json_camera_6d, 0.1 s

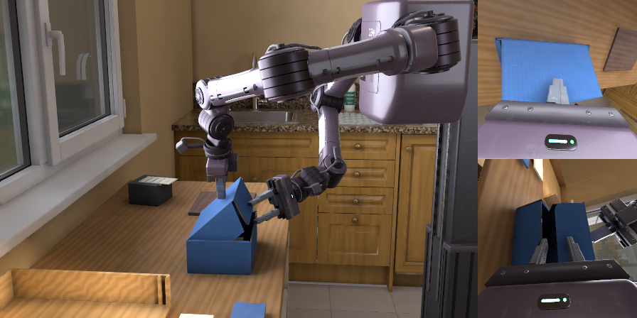R 44 135 1482, -77 35 -53, -30 -93 -19, 39. L -44 87 1462, 4 84 55, 9 -55 83, 0. Base. Camera 588, -1 -97 -23
{"right": {"position": [0.044, 0.135, 1.482], "rotation": [0.562, -0.018, -0.827, -0.303, -0.935, -0.185], "gripper": 0.039}, "left": {"position": [-0.044, 0.087, 1.462], "rotation": [-0.995, -0.018, 0.101, 0.094, -0.546, 0.832], "gripper": 0.000}, "base": [0.000, 0.000, 0.000]}

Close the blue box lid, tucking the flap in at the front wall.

{"right": {"position": [0.045, 0.140, 1.484], "rotation": [0.520, -0.112, -0.847, -0.454, -0.876, -0.163], "gripper": 0.038}, "left": {"position": [-0.041, 0.091, 1.462], "rotation": [-0.995, -0.015, 0.103, 0.094, -0.546, 0.832], "gripper": 0.000}, "base": [0.000, 0.000, 0.000]}
